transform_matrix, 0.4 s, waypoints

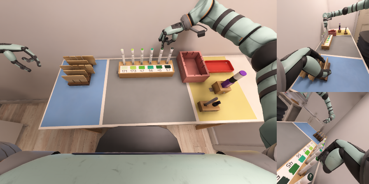R 565 -125 176, -10 26 -96, -3 97 26, 0, tips 17 37 67, 15 40 104, 5 36 63. L 407 438 206, -44 -36 -82, -64 77 1, 15, tips 13 -20 104, 13 -59 105, 6 -36 62. Base. Head 0 57. Camera 123 1 552, 43 0 -90, 0 -100 0
right matrix: -0.995 -0.031 -0.095 0.565 -0.054 0.965 0.255 -0.125 0.084 0.259 -0.962 0.176; gripper: 0.000; thumb: 0.017 0.037 0.067; index: 0.015 0.040 0.104; middle: 0.005 0.036 0.063
left matrix: -0.629 -0.644 -0.436 0.407 -0.533 0.765 -0.361 0.438 0.566 0.005 -0.824 0.206; gripper: 0.015; thumb: 0.013 -0.020 0.104; index: 0.013 -0.059 0.105; middle: 0.006 -0.036 0.062
base: 0.000 0.000 0.000
head: 0.000 0.999

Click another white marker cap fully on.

right matrix: -0.995 -0.032 -0.094 0.564 -0.055 0.965 0.256 -0.124 0.083 0.260 -0.962 0.154; index: 0.014 0.043 0.105; middle: 0.005 0.037 0.063
left matrix: -0.629 -0.644 -0.436 0.407 -0.533 0.765 -0.361 0.439 0.566 0.005 -0.824 0.205; gripper: 0.016; index: 0.013 -0.059 0.106; middle: 0.006 -0.037 0.062
